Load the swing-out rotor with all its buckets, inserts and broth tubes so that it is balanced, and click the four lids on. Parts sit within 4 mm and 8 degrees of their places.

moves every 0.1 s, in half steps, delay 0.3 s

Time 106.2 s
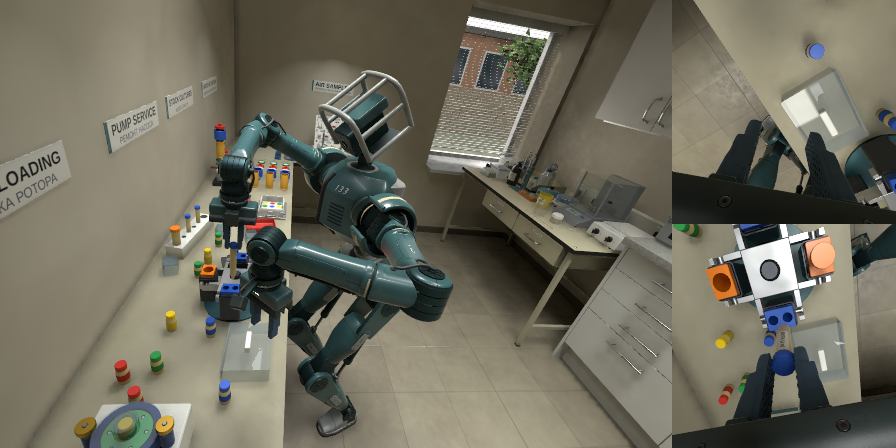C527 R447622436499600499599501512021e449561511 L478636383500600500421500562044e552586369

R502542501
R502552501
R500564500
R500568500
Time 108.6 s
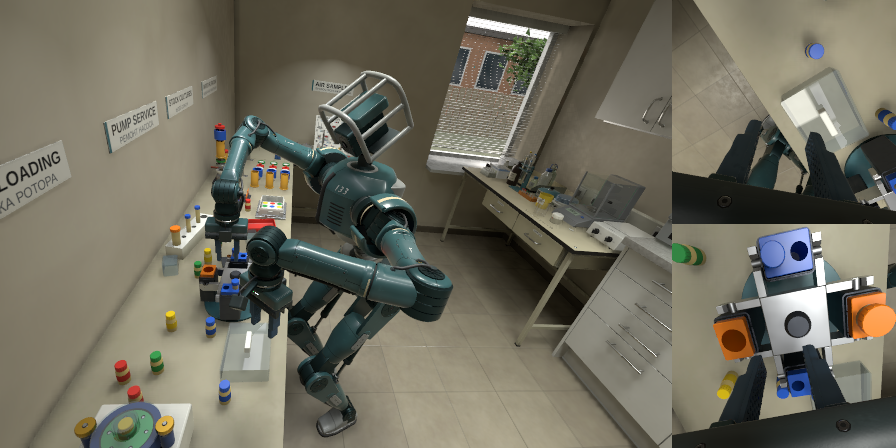C527 R435642458501600499599499517037e437565530 L478635383500600500421500562044e552586369

R444498589502494501500
R444498589503494499500
R443500592501494498500
R444502591500494500500
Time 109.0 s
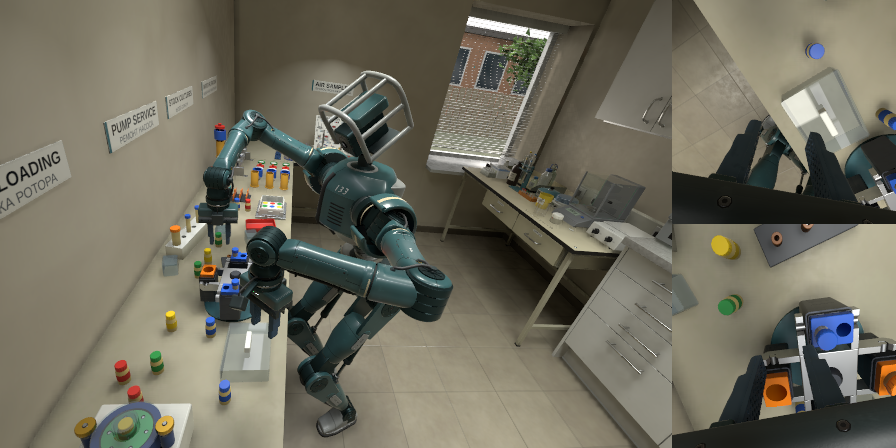C527 R422642478500600499598500522037e434565549 L478636383500600500421500562044e552586369

R444500589502494501500e509508571
R444500589502494501500e511508565
R443498588500492500500
R443500588500492500500e508534566
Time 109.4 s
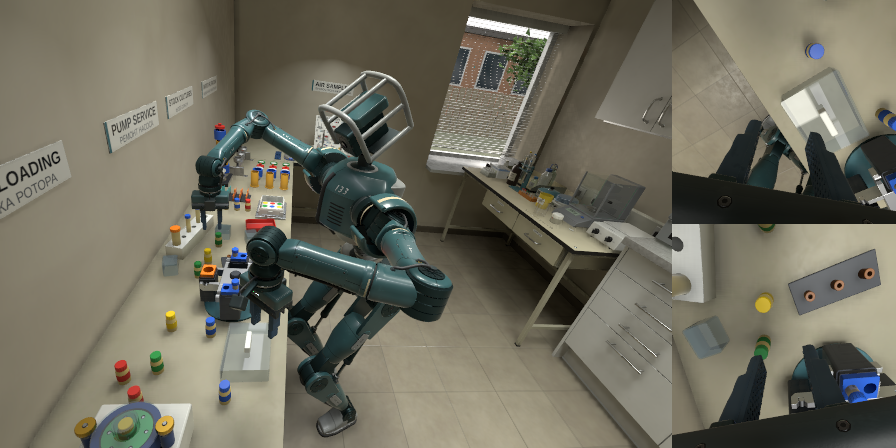C527 R410643499501600500596499527037e434568567 L478636383500600500421500562044e552586369

R442500590500494500500
R442500590502494501500
R444500589501494503500
R444500589502494501500
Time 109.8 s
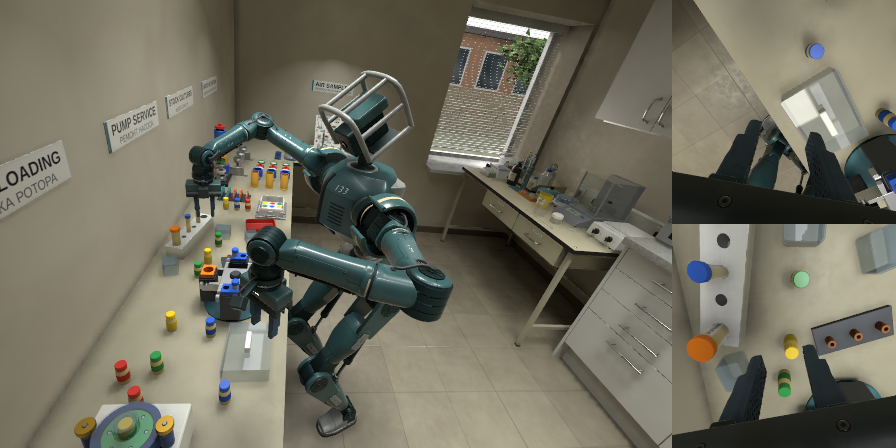C527 R397642519501600500595499532037e437574581 L478636383500600500421500562044e552586369

R443502588500494500500
R446508581500494500500
R457516566502494501500
R474520541
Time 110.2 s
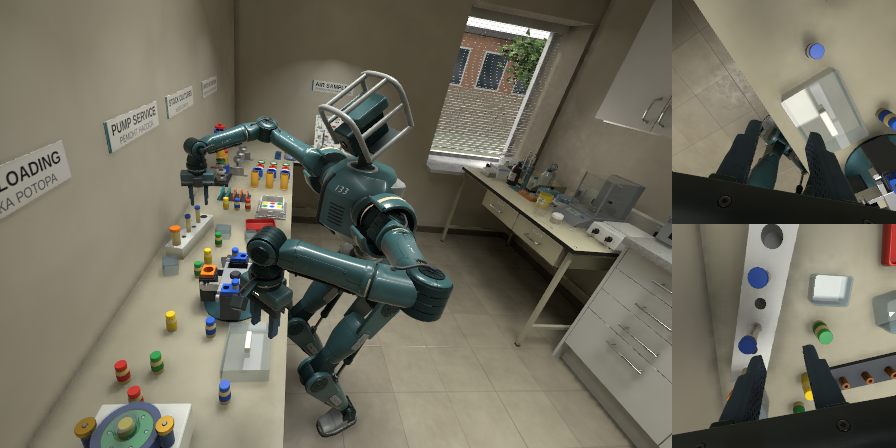C527 R385643539501600500593499536037e439578589 L478636383500600500421500562044e552586369

R487518518501498503500
R496508505
R500502500500500500500
hold
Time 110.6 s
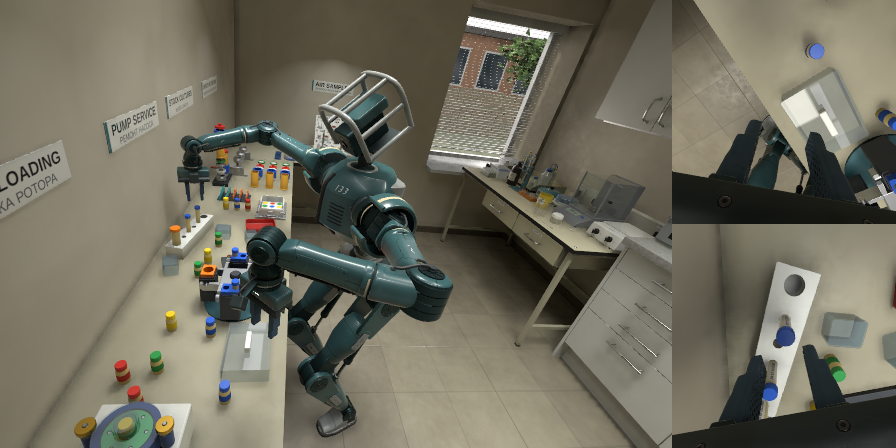C527 R378646549500600500592499539037e440581591 L478636383500600500421500562044e552586369

hold
R503514504
R504528506
R506534507
R504532506
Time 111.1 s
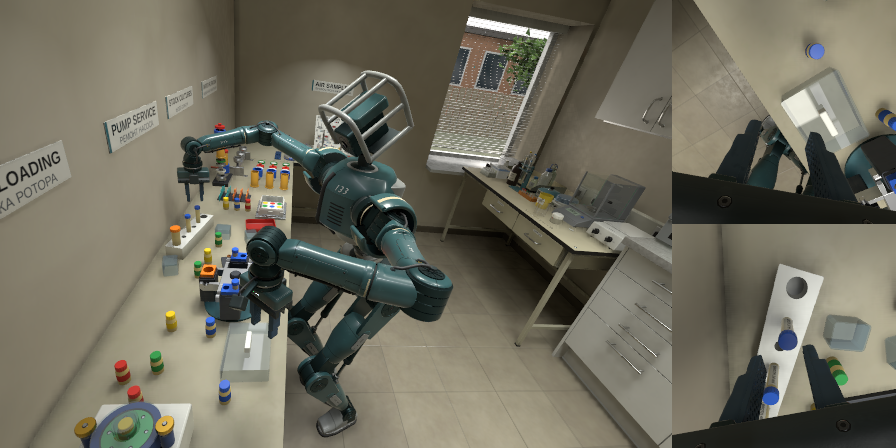C527 R378647549501600500592499539037e440581591 L478636383500600500421500562044e552586369

R503528504
R500524500500500500480
R500516500
hold
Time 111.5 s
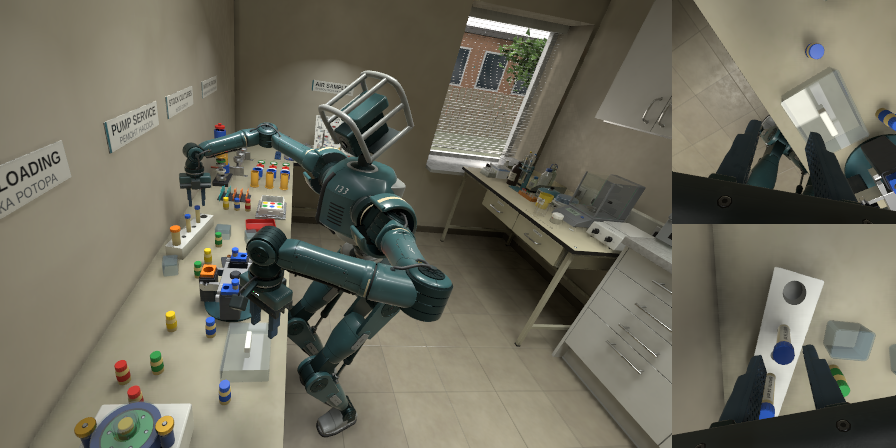C527 R379654551501600500592499539037e440584593 L478636383500600500421500562044e552586369

hold
R498500499
hold
hold
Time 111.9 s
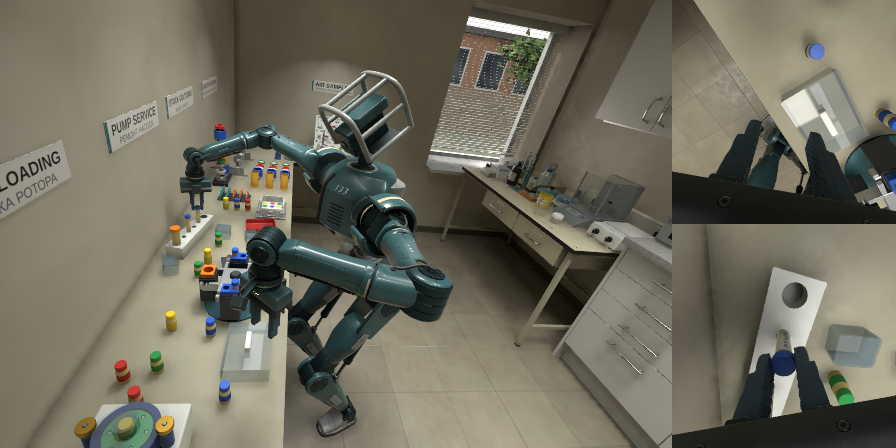C527 R379657551501600500592499539021e439585592 L478636383500600500421500562044e552586369

hold
hold
R500478500
R500450500
R502424501
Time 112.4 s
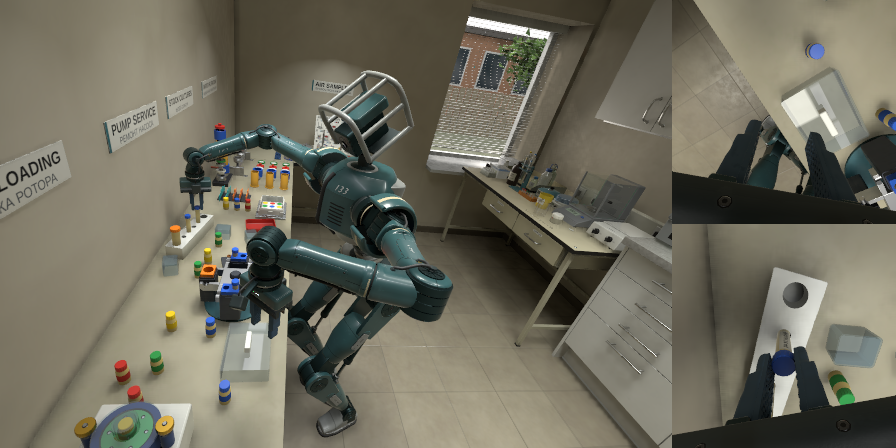C527 R379657551501600500592499539021e439585592 L478636383500600500421500562044e552586369

R502408501
R500402500500494500500e510462498
R502400496500488500500
R515404483500478500500
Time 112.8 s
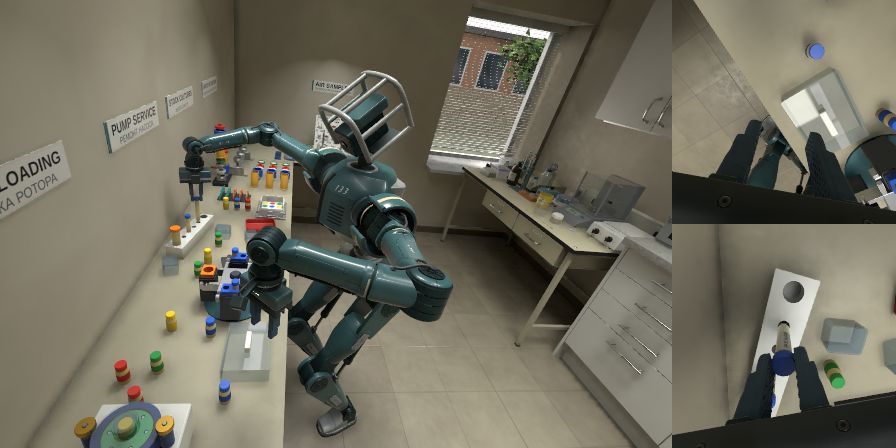C527 R379642551500600500592500539021e441581593 L478636383500600500421500562044e552586369

R530418465500470500500
R548442445500466500500
R561468432500466500500
R567488425500466500500e501482489
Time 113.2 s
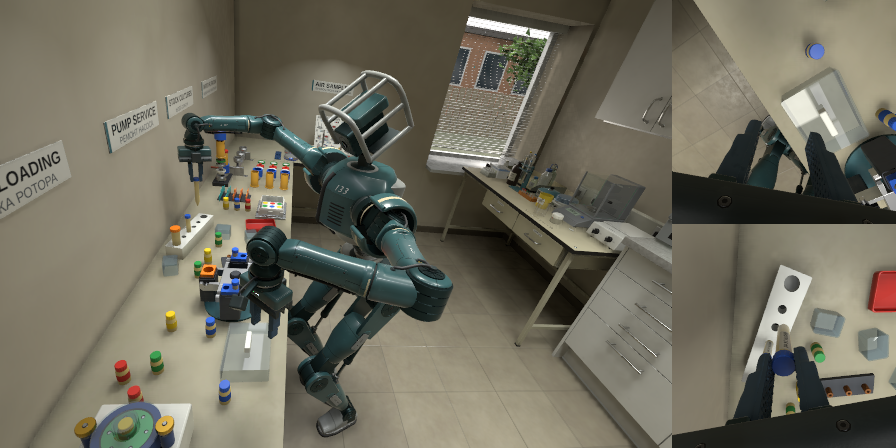C527 R383621547500600499585500553021e443573592 L478636383500600500421500562044e552586369

R567498424499466497500e499482484
R568500422499466497500
R568500422498466499500
R569502424498466499500
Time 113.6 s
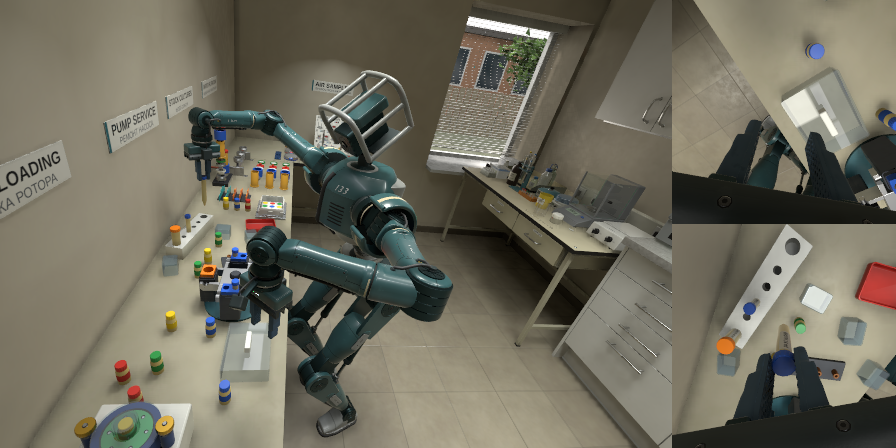C527 R397617531500600500568500574021e443569590 L478636383500600500421500562044e552586369

R567500424498466499500
R568500422499464497500e488478455
R567500424499464497500e489476448
R567500424498466499500e488482446
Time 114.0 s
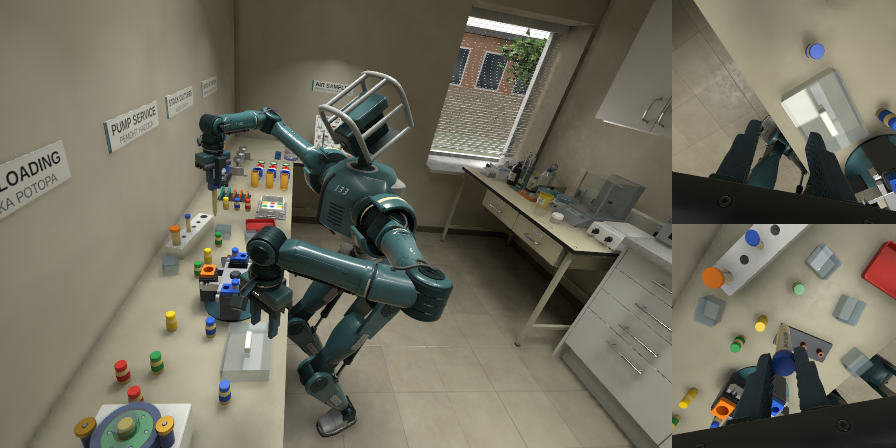C527 R412616513500600499546501589021e440567583 L478636383500600500421500562044e552586369

R567502424498466499500e488484441
R567500424498466499500e491484436
R567500425498466499500e492486432
R562502430500468500500e495490431
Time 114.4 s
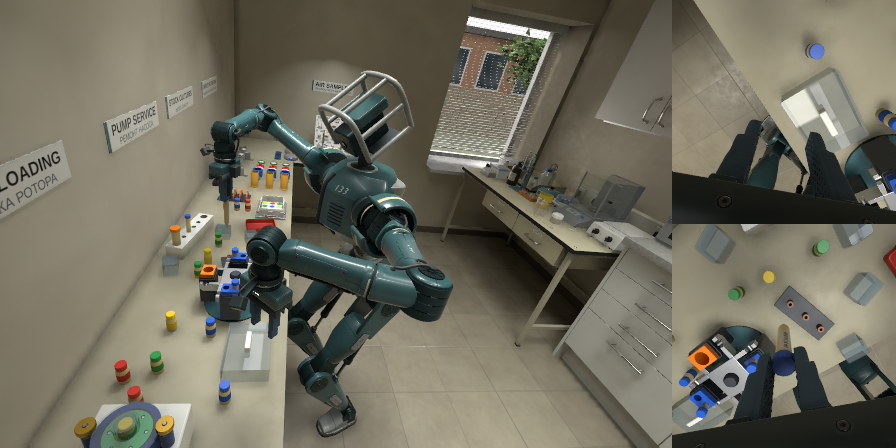C527 R427616496501600499520501598021e438562571 L478636383500600500421500562044e552586369

R554506437501472498500e496494434
R540510453499478497500e496500452
R523512471498486499500e498502472
R510508489
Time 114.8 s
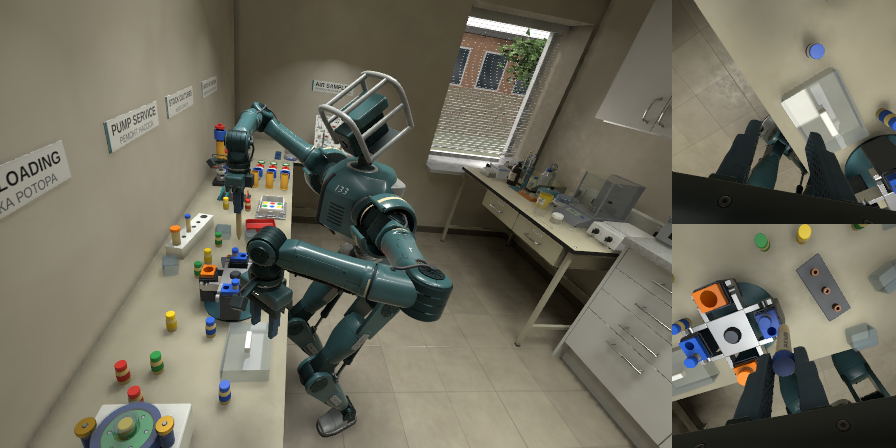C527 R441617480502600499495501600021e437560555 L478636383501600500421501562044e552586369

hold
R500500500
hold
R500504500
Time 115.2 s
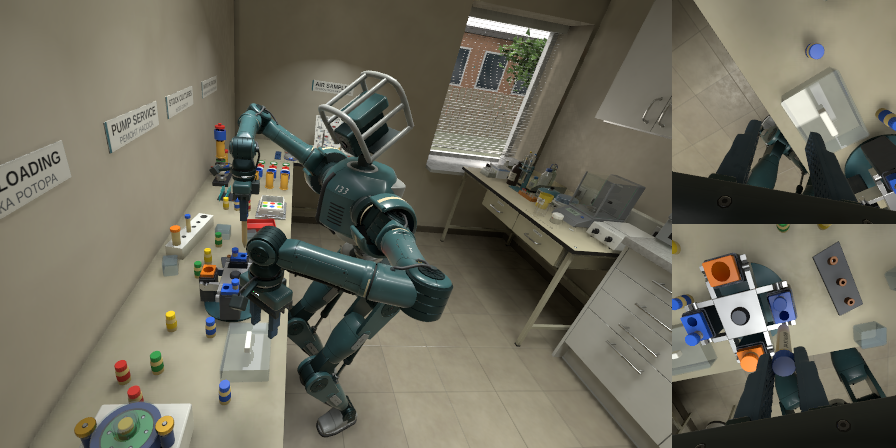C527 R444619476502600499489502599021e436560551 L478636383500600500421500562044e552586369

R497522501
R495540502501500503500
R495544502
R497542501501500503500
R500542500
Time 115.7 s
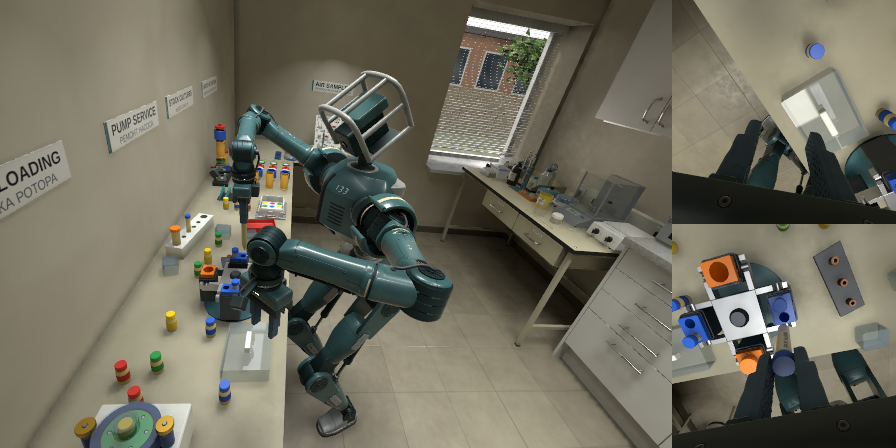C527 R443623476502600499489501599021e435562551 L478636383500600500421500562044e552586369

R502542501
R500552500e493516492
R500564500e492520489
R502566501
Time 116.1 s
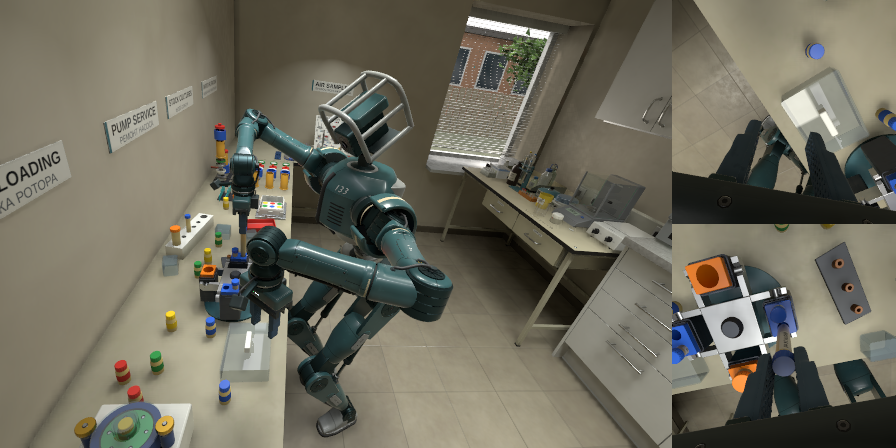C527 R443633476500600500489500599021e434565550 L478636383500600500421500562044e552586369

R502560501
R500546500
R500530500
R500514500
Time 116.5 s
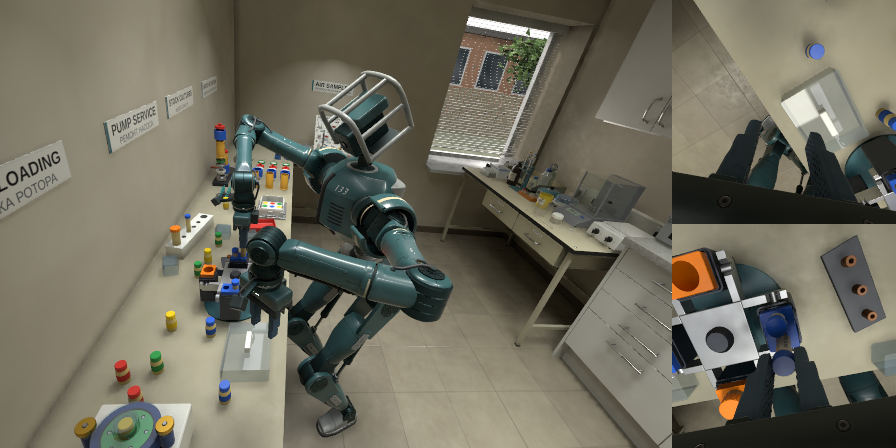C527 R443647476500600500489500599021e431571547 L478636383500600500421500562044e552586369

hold
hold
R500500500500498500510
R500500500500498500508
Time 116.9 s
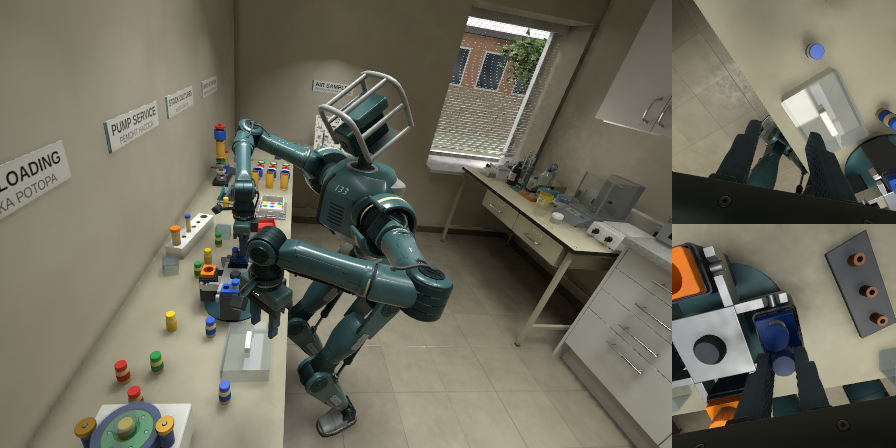C527 R443651476500600500489500599021e431573547 L478636383500600500421500562044e552586369

hold
hold
R500486500
R497464501
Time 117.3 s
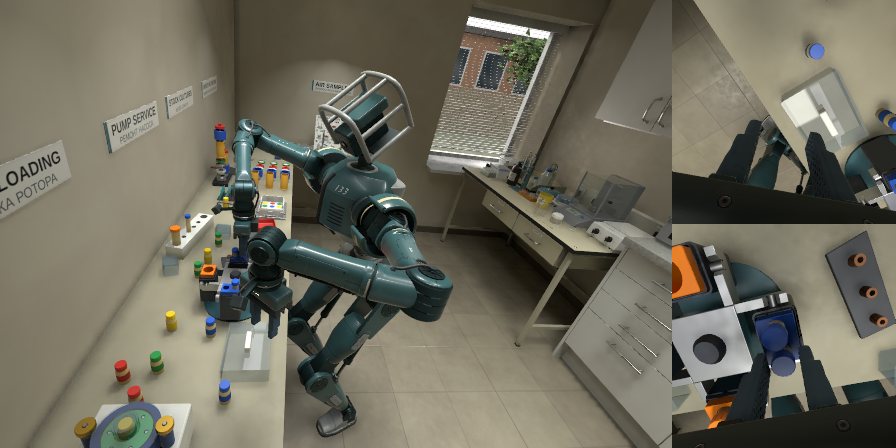C527 R443651476500600500488500599029e431573547 L478636383500600500421500562044e552586369

R477454516500502500508
R447462541
R426476558e503498568
R418490565e504506571
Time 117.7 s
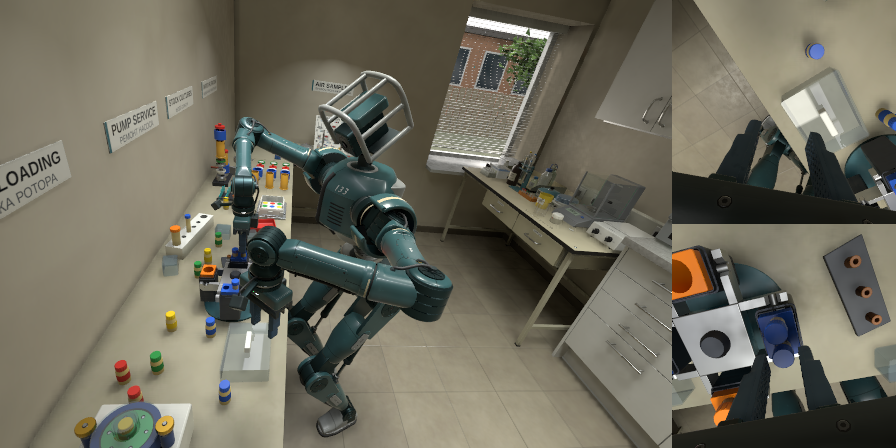C527 R441645478500600500489500599033e431571550 L478636383500600500421500562044e552586369

R415498566e504514566
R414502565e506516558
R414500565
R414500565
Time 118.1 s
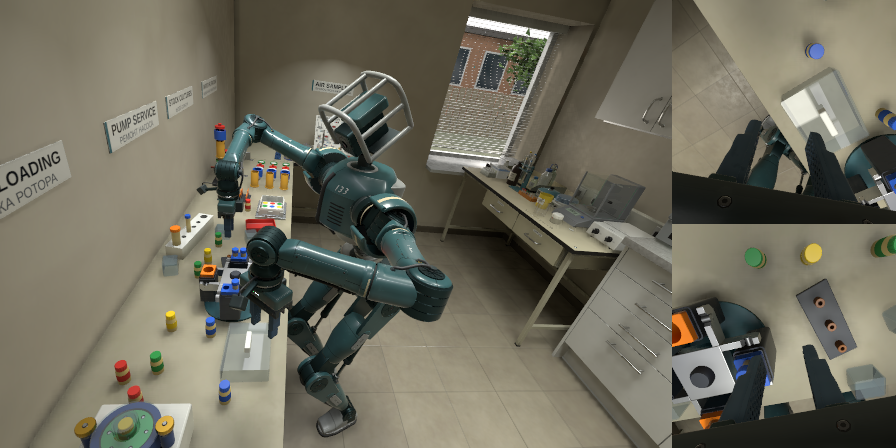C527 R424642492501600500489501599037e432572565 L478636383500600500421500562044e552586369

R414500565
R415500566
R415500568e505510522
R415500566e502508514
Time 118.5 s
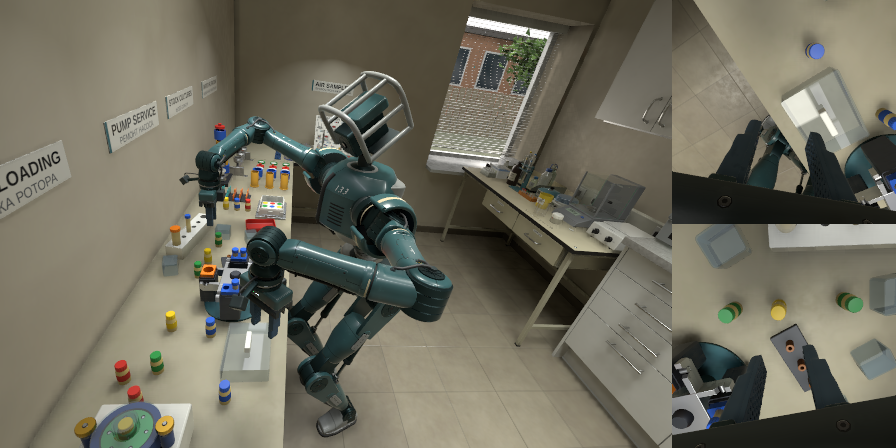C527 R405642507501600500489500599037e433576575 L478636383500600500421500562044e552586369

R417502562501498503500e500512509
R421510560e496516500
R437518548e494516495
R463524527
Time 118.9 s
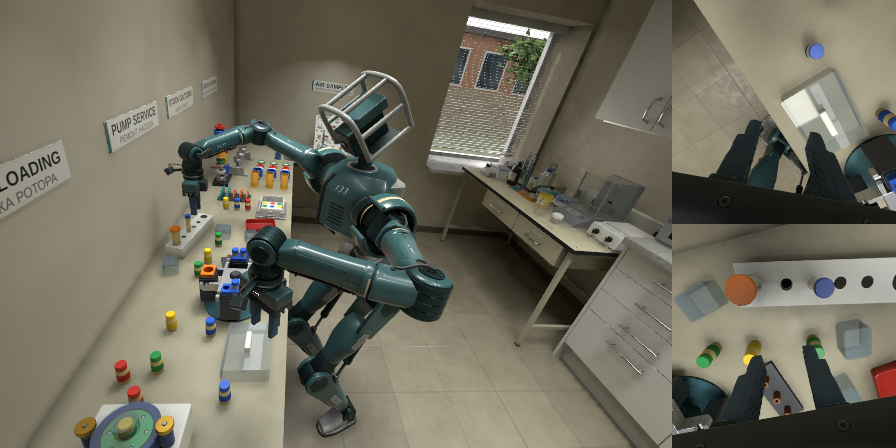C527 R386642522501600500489500599037e434579579 L478635383500600500421500562044e552586369

R483520512
R494510504
hold
hold
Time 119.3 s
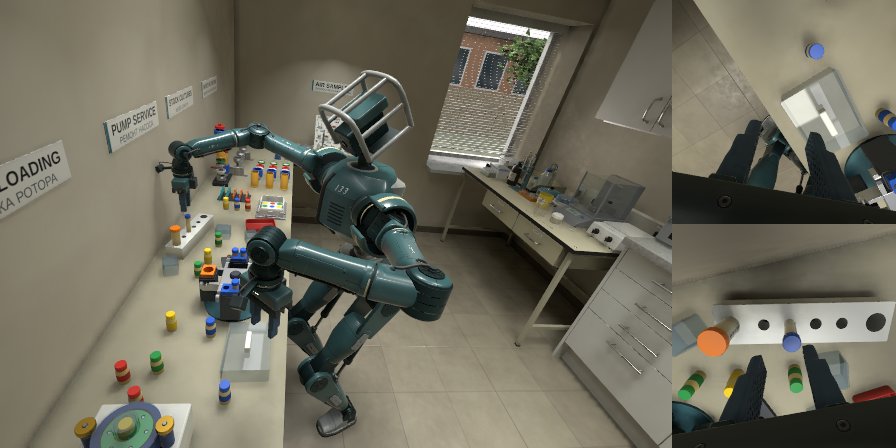C527 R377647529501600500489500599037e433582578 L478636383500600500421500562044e552586369

R503512504
R504526506499502502500
R503534508
R504534506
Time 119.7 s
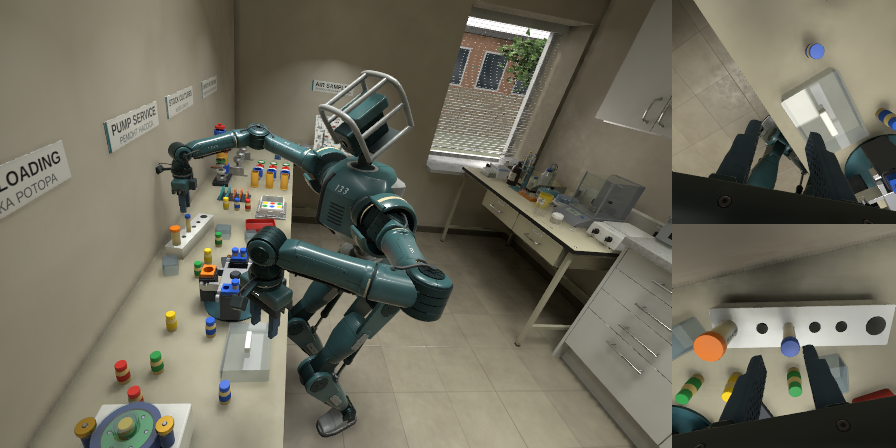C527 R377648530501600500489500599037e433583578 L478636383500600500421500562044e552586369

R503532504
R500524500500500500480
R500514500
R500506500
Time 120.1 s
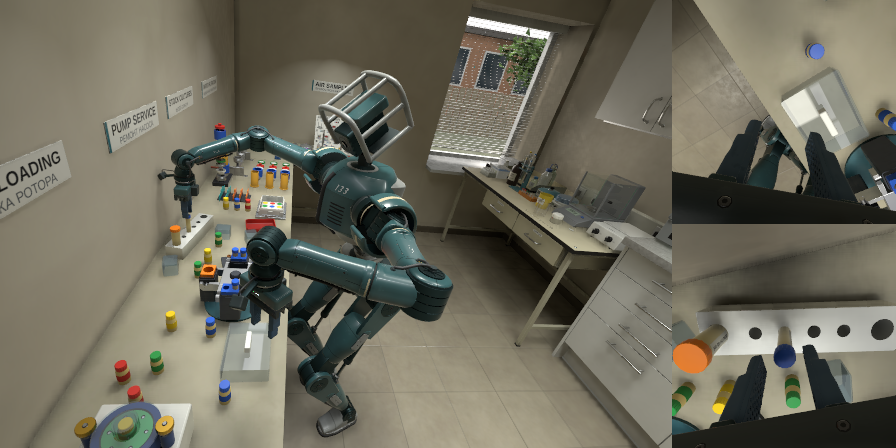C527 R377655531500600500490500599037e433586580 L478636383500600500421500562044e552586369

R500502500
hold
hold
R500478500
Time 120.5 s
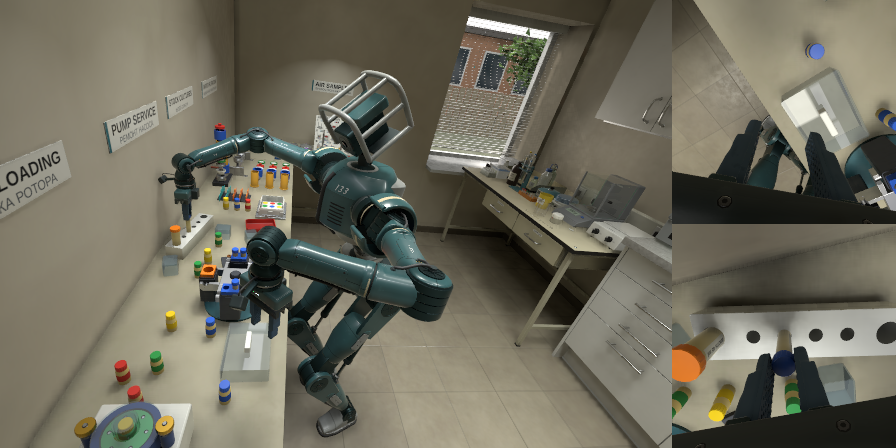C527 R377657531500600500490500599021e433587579 L478636383500600500421500562044e552586369

R500450500
R500422500
R500406500e509462500
R500396500e509458495
R503396495e509458491
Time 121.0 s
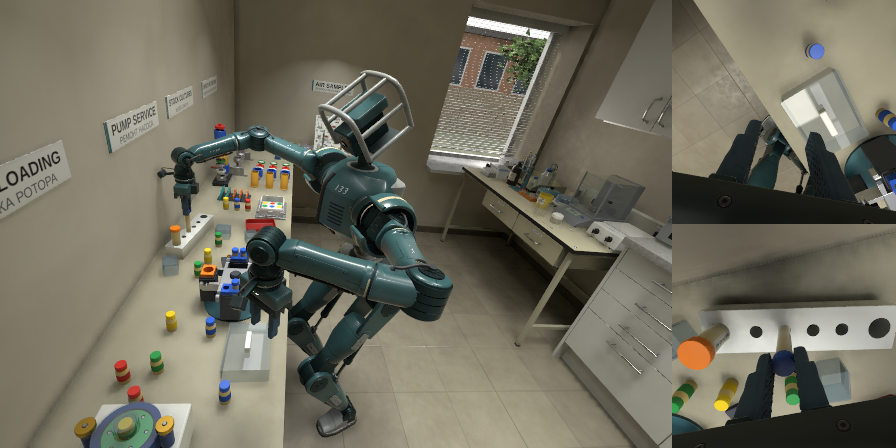C527 R377647531500600500490500599021e433583580 L478636383500600500421500562044e552586369

R516404476e508458484
R530418456
R542446436
R553472421
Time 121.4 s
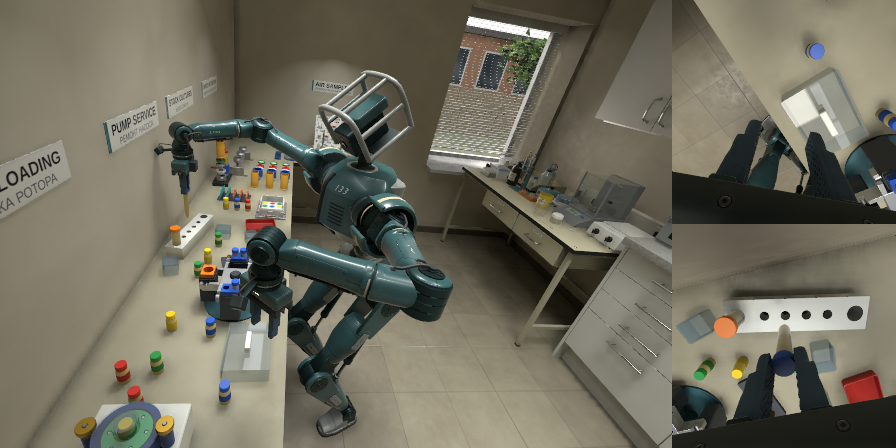C527 R379625529500600500490500599021e435574578 L478636383500600500421500562044e552586369

R558490415
R559498413498500499500e496482463
R560502411e497482459
R559500413e496486452
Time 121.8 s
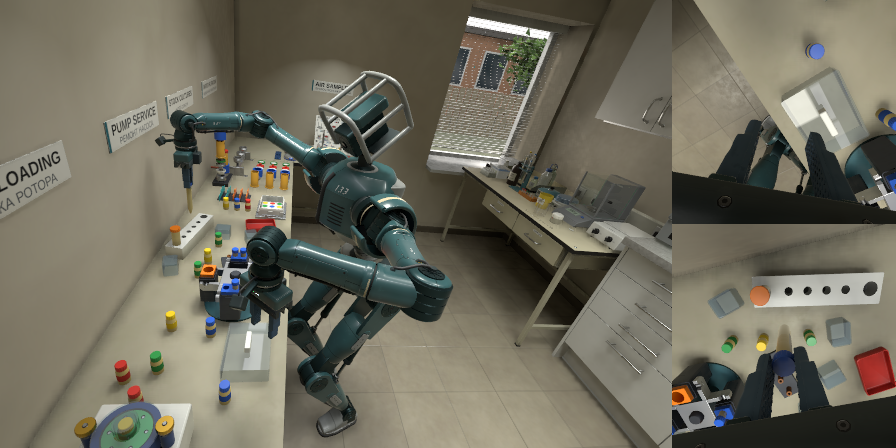C527 R390616512500600500489500599021e435569572 L478636383500600500421500562044e552586369

R559500413e496488447
R559500413e499486442
R559500413499498497500e501488438
R559500413e504490436
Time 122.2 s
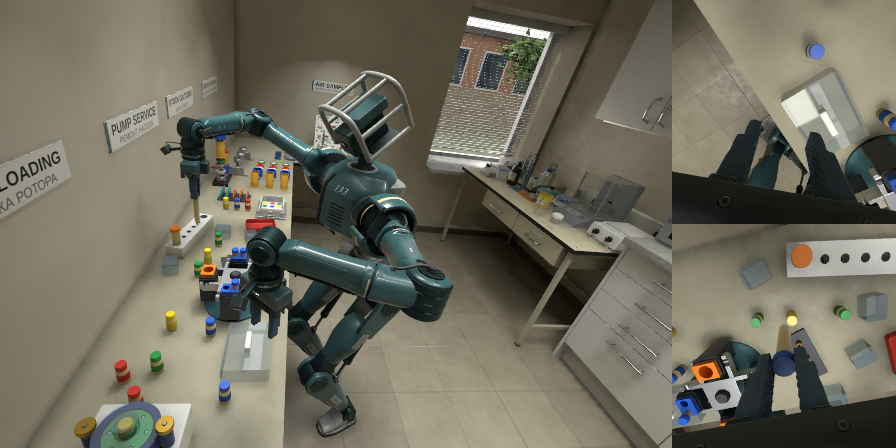C527 R403616493500600500489500599021e434565561 L478636383501600500421501562044e552586369

R558500415498500499500
R559500413
R557500412
R557500412
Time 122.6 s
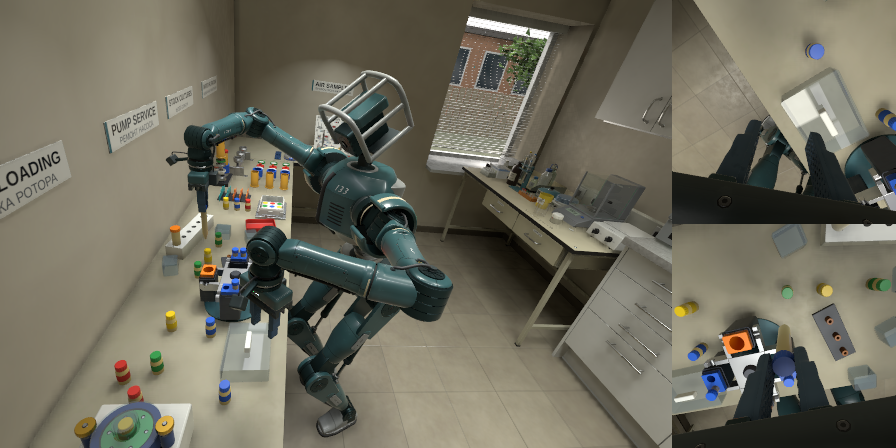C527 R416616473501600499489501599021e435563546 L478636383501600500421501562044e552586369

R557500414e526496422
R559500413e532496420
R555500418e533502425
R549504426
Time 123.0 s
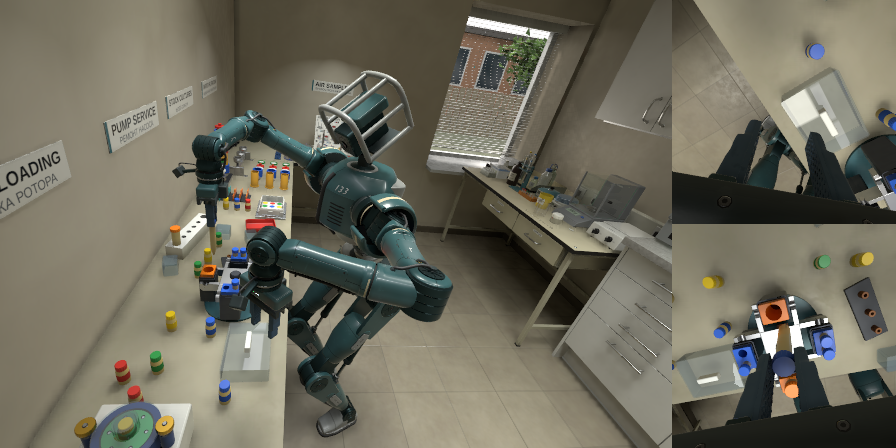C527 R429616453501600499489501599021e439562528 L478636383501600500421501562044e552586369

R536506444
R523508466
R511506485
R502502496498500499500
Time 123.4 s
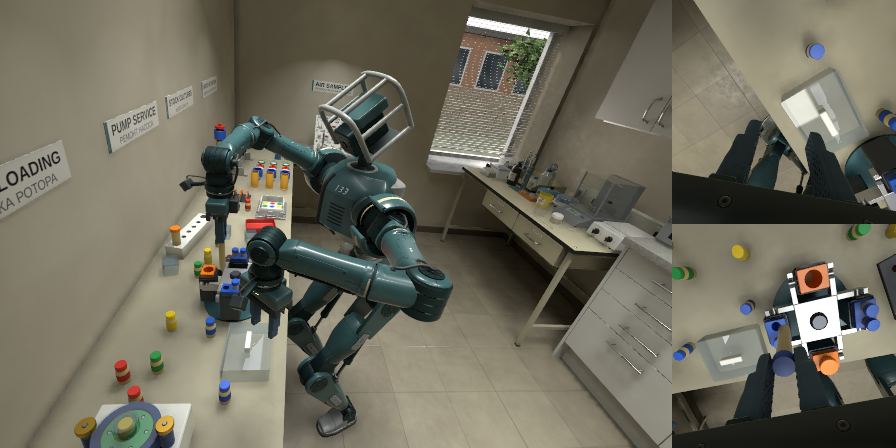C527 R440617437501600499489501599021e446564513 L478636383500600500421500562044e552586369

hold
R500500500
hold
hold
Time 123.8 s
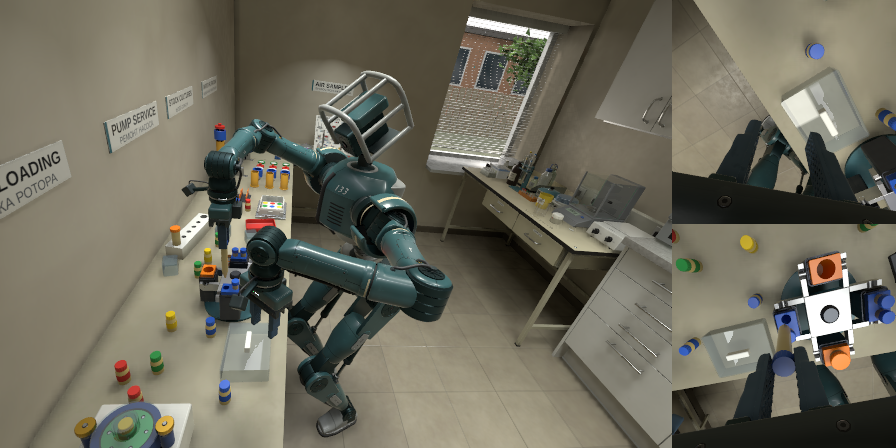C527 R441618436502600498489502599021e447564511 L478636383500600500421500562044e552586369

R501522503
R503542504
R503548504501498503500
R501546503
R502542501
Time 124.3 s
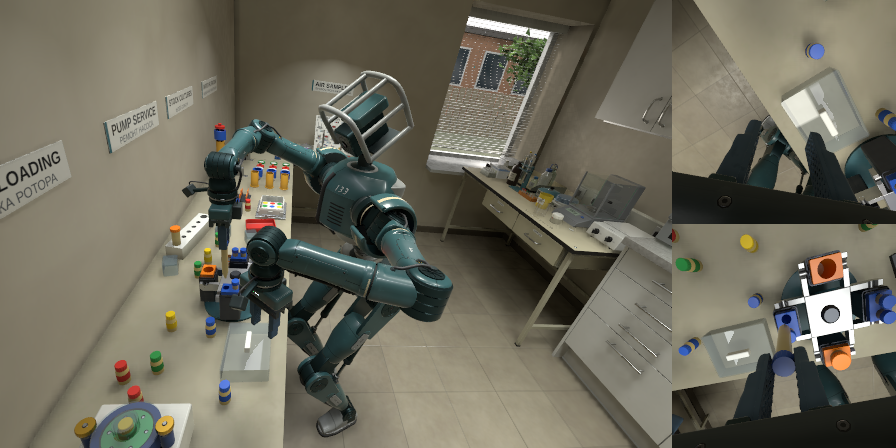C527 R441621436502600498489502599021e446566512 L478636383500600500421500562044e552586369

R502542501
R502552501
R500564500e494522495
R500568500
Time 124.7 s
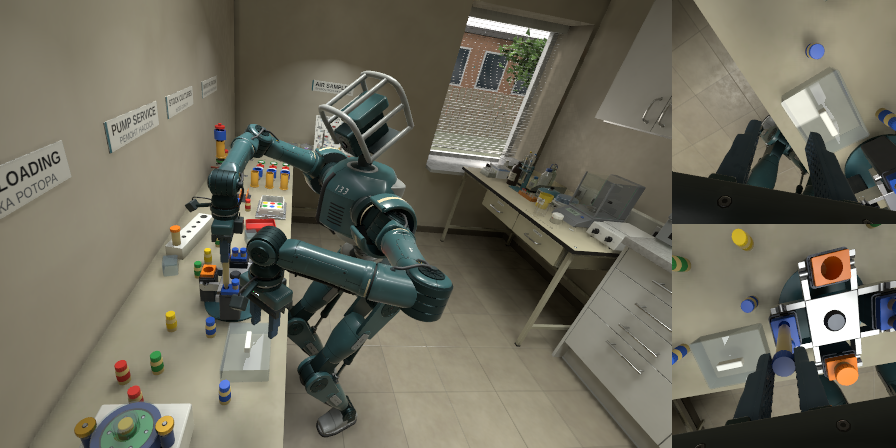C527 R442631436500600499488501599021e444570511 L478636383500600500421500562044e552586369

R502562501
R502550501
R503530499
R503514499
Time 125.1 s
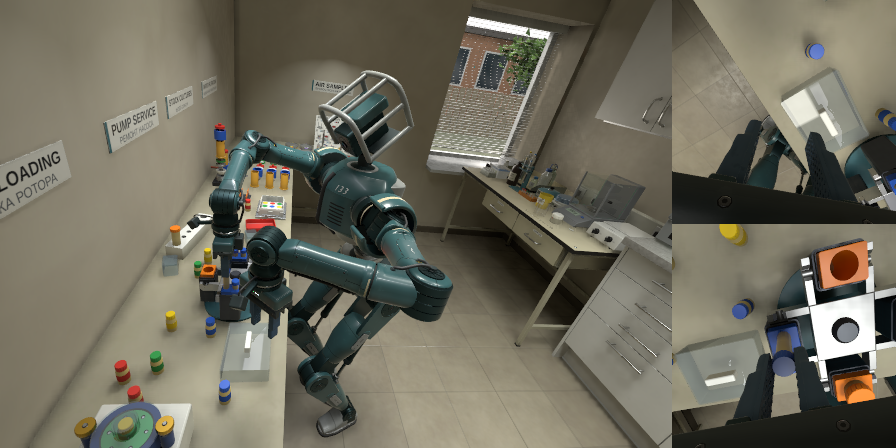C527 R442645436500600499488501599021e442576510 L478636383500600500421500562044e552586369

hold
R500500500
hold
hold
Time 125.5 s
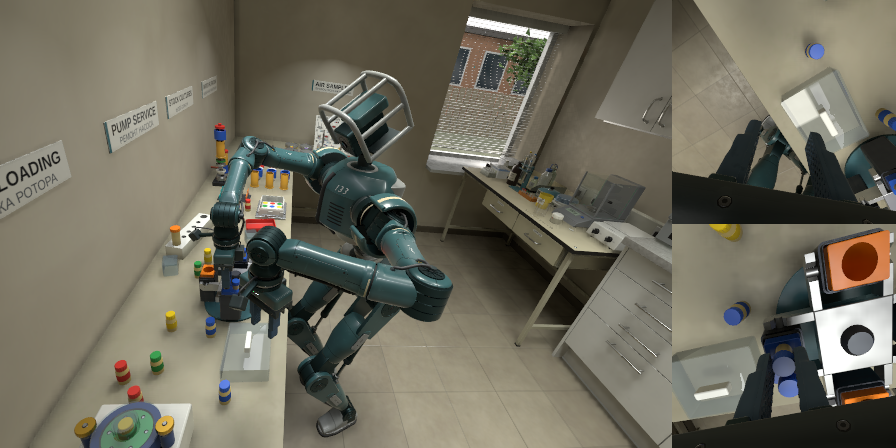C527 R442651436500600499488501599021e442578509 L478636383500600500421500562044e552586369

R500500500500500500510
R500500500500500500508
hold
hold
R499496502
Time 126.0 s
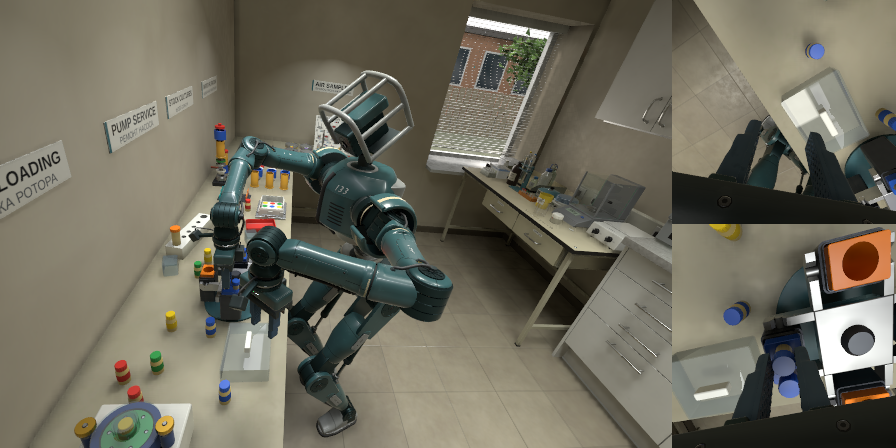C527 R442651436500600499488501599030e442578509 L478636383500600500421500562044e552586369

R496476503
R490456511500502500520
R466458535500504500500
R442470561
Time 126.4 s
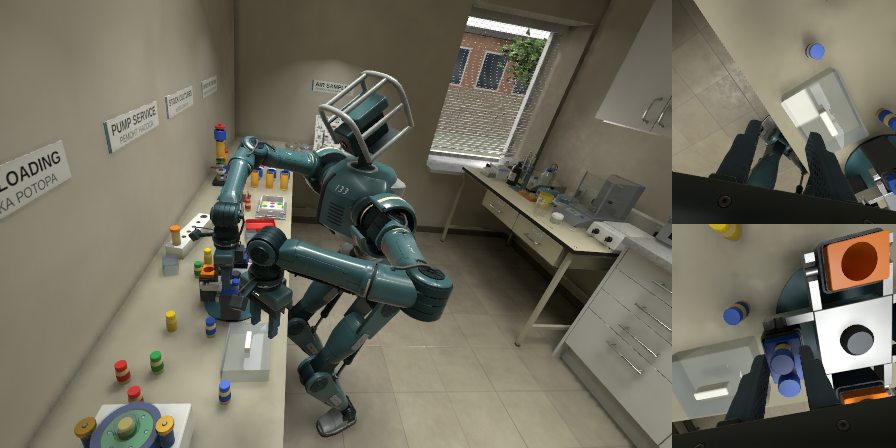C527 R442650436500600499488501599029e442578509 L478636383500600500421500562044e552586369

R428486577501504498500
R425496579501506498500e472492573
R425500577e477494571
R425500577500504500500
